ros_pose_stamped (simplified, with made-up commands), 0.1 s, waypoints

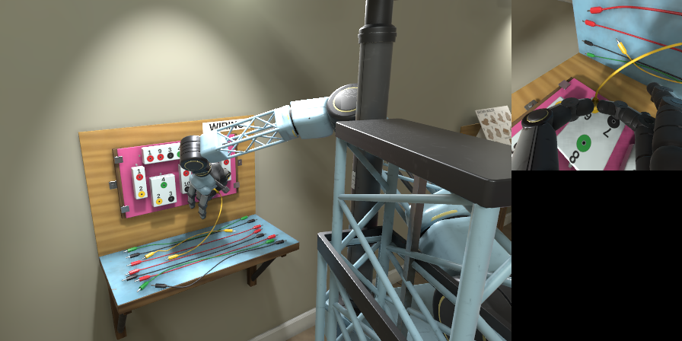R -316 831 908, 25 68 -69, -76 -31 -57, 4, tips 0 -17 159, 30 94 176, 0 10 161, -30 94 177. Base. Camera -377 -357 1342, 17 94 -29, 98 -18 -1
pose: {position: {x: -0.3155, y: 0.8313, z: 0.9075}, orientation: {x: -0.806, y: 0.444, z: 0.060, w: 0.388}}
gripper: {position: 0.0039}
thumb: {thumb_x: 0.0000, thumb_y: -0.0167, thumb_z: 0.1591}
index: {index_x: 0.0303, index_y: 0.0945, index_z: 0.1761}
middle: {middle_x: 0.0000, middle_y: 0.0105, middle_z: 0.1609}
ring: {ring_x: -0.0303, ring_y: 0.0943, ring_z: 0.1765}
base: {forward: 0.0000, left: 0.0000, turn_left: 0.000}

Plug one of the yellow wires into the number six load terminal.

pose: {position: {x: -0.3177, y: 0.8349, z: 0.9070}, orientation: {x: -0.810, y: 0.437, z: 0.058, w: 0.387}}
gripper: {position: 0.0000}
thumb: {thumb_x: 0.0000, thumb_y: 0.0004, thumb_z: 0.1479}
index: {index_x: 0.0303, index_y: 0.0940, index_z: 0.1766}
middle: {middle_x: 0.0000, middle_y: -0.0153, middle_z: 0.1431}
ring: {ring_x: -0.0303, ring_y: 0.0942, ring_z: 0.1766}
base: {forward: 0.0000, left: 0.0000, turn_left: 0.001}
